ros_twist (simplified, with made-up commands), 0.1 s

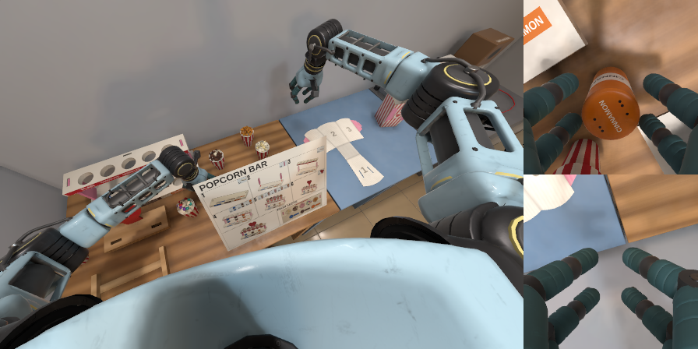R 648 -290 239, 26 -1 -97, 11 99 2, 17, tips 19 -17 131, 19 17 131, -19 17 131, -19 -17 131. L 448 144 62, 13 -4 -99, -30 -95 0, 48, tips 19 32 131, 19 -32 131, -19 -33 131, -19 32 131. Base. Head -13 62. Camera 118 -15 685, 46 -11 -88, -22 -97 0

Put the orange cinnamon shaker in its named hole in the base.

right_twist: {linear: {x: 0.000, y: 0.000, z: 0.000}, angular: {x: 0.00, y: 0.00, z: 0.00}}
right_gripper: {position: 0.018}
right_thumb: {thumb_x: 0.000, thumb_y: 0.000, thumb_z: 0.000}
right_index: {index_x: 0.000, index_y: 0.000, index_z: 0.000}
right_middle: {middle_x: 0.000, middle_y: 0.000, middle_z: 0.000}
right_ring: {ring_x: 0.000, ring_y: 0.000, ring_z: 0.000}
left_twist: {linear: {x: 0.000, y: 0.000, z: 0.000}, angular: {x: 0.00, y: 0.00, z: 0.00}}
left_gripper: {position: 0.039}
left_thumb: {thumb_x: 0.000, thumb_y: -0.025, thumb_z: 0.000}
left_index: {index_x: 0.000, index_y: 0.025, index_z: 0.000}
left_middle: {middle_x: 0.000, middle_y: 0.025, middle_z: 0.000}
left_ring: {ring_x: 0.000, ring_y: -0.026, ring_z: 0.000}
cmd_vel: {linear: {x: 0.000, y: 0.000}, angular: {z: 0.00}}
head: {pan: 0.00, tilt: 0.00}
